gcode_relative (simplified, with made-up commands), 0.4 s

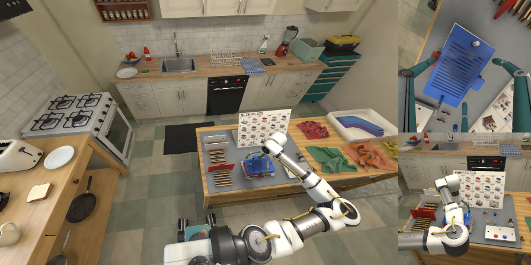R 456 -494 87, 2 0 -100, 100 0 2, 160, tips 0 -89 199, 73 42 199, -74 43 199. Base. Camera 89 -20 996, 60 -6 -80, -11 -99 -1

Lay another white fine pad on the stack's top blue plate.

G91 G1 X-0.1 Y0.8 Z47.5 A0.0 B0.0 C0.0 S152.0
M100 (thumb) 0.0 7.5 0.2
M100 (index) -5.7 -3.5 -0.5
M100 (middle) 5.2 -3.3 -0.1
